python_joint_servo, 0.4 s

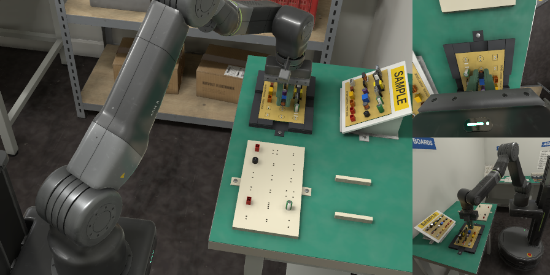R joints -60 53 62 0 66 152, 429 503 34, 0 0 -100, -100 3 0, 12. Torso joints 381. Base. Camera 374 -618 960, -9 72 -69, 99 14 1
arm.servo_j([-1.042, 0.921, 1.075, 0.000, 1.149, 2.645])
arm.gripper.move(0.012)
torso.move(0.381)
base.move(0.000, 0.000, 0.000)

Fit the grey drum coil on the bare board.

arm.servo_j([-1.042, 0.934, 1.086, 0.000, 1.124, 2.645])
arm.gripper.move(0.008)
